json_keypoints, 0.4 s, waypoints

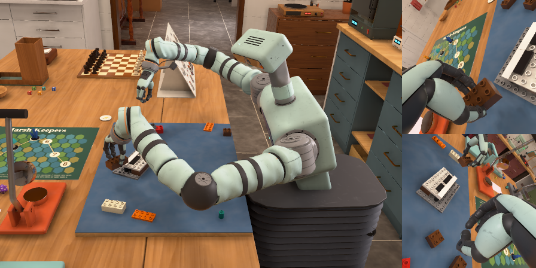R 592 -200 169, 0 0 -100, 50 87 0, 0, tips 15 31 91, 15 48 92, 5 36 62. L 656 105 113, 1 0 -100, -74 67 0, 26, tips 13 -19 104, 21 -56 106, 5 -57 105. Base. Camera 442 1098 775, -4 -87 -50, -100 3 3
{"right": {"points": [591.9, -200.2, 289.1, 586.9, -208.4, 169.1, 596.9, -191.1, 169.2], "thumb": [14.7, 30.8, 90.5], "index": [15.4, 48.1, 91.7], "middle": [5.5, 36.3, 62.1]}, "left": {"points": [655.0, 104.6, 233.3, 638.8, 119.9, 113.2, 672.7, 89.5, 113.4], "thumb": [12.9, -18.7, 104.5], "index": [20.5, -56.4, 105.5], "middle": [5.4, -57.2, 105.2]}, "base": [0.0, 0.0, 0.000]}

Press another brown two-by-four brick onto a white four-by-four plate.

{"right": {"points": [592.0, -200.3, 289.1, 587.0, -208.6, 169.1, 597.0, -191.3, 169.2], "thumb": [14.7, 31.0, 90.9], "index": [14.9, 48.3, 92.1], "middle": [5.4, 36.4, 62.5]}, "left": {"points": [587.3, 9.1, 229.1, 573.4, 16.2, 109.2, 600.7, 1.5, 109.1], "thumb": [15.9, -47.5, 93.7], "index": [18.0, -39.5, 99.6], "middle": [4.4, -43.2, 99.0]}}
